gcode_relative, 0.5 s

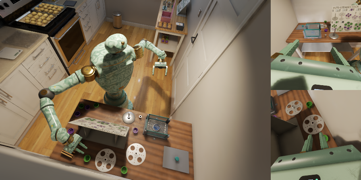R 490 -531 171, 61 29 -74, 47 -88 3, 24. L 312 336 259, 66 -66 -34, -75 -61 -27, 110. Base. Camera 776 -384 1164, -41 38 -83, 60 80 7

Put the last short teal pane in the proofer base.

T1 G91 G1 X-109.7 Y-43.0 Z-16.7 A-0.3 B-0.1 C3.1 S24.1
